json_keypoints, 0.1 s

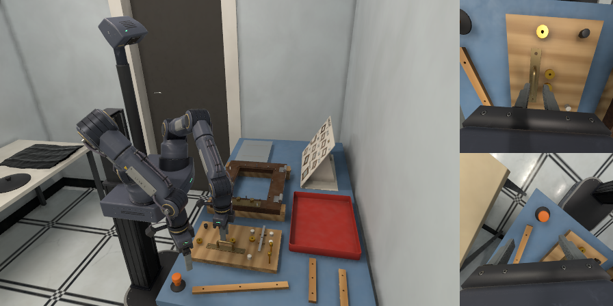R 336 -432 151, 1 0 -100, -66 75 0, 92. L 424 -238 91, 0 0 -100, 3 100 0, 26. Base. Camera 705 -1111 907, -24 86 -45, 97 24 -5
{"right": {"points": [335.1, -432.8, 270.7, 372.8, -474.1, 150.7, 298.7, -390.4, 150.7]}, "left": {"points": [423.8, -238.8, 210.9, 424.5, -215.5, 91.0, 423.1, -261.5, 90.8]}, "base": [0.0, 0.0, 0.000]}

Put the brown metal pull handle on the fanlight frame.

{"right": {"points": [333.6, -441.6, 270.9, 369.6, -483.6, 150.7, 296.5, -398.9, 151.2]}, "left": {"points": [424.2, -247.0, 209.6, 425.1, -224.3, 89.5, 423.8, -270.3, 89.6]}, "base": [0.0, -0.1, 0.000]}
